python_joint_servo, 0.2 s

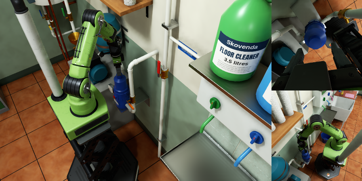R joints -35 42 -4 113 -1 26 56, 347 198 354, 0 -3 -100, -40 -92 2, 75. Torso joints 304. Camera -140 -805 1371, 35 57 -74, 83 -56 -5
arm.servo_j([-0.602, 0.735, -0.066, 1.965, -0.024, 0.453, 0.975])
arm.gripper.move(0.075)
torso.move(0.304)

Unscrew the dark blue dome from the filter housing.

arm.servo_j([-0.582, 0.771, -0.054, 1.930, -0.035, 0.443, 1.031])
